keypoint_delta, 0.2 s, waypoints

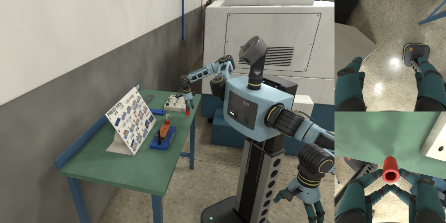R 151 795 1536, 20 98 0, 1 0 100, 27, tips 18 -20 130, 19 23 131, -19 6 126, -19 -6 126. L 406 656 514, 0 100 0, -45 0 89, 112, tips 19 66 131, 19 -66 131, -19 -66 131, -19 66 131. Base. Camera 1738, -1 47 88, 100 3 0

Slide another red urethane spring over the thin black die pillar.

R490492479499500515498500487t500517494i500475491m500491495r500508494 L501500500 B500500500
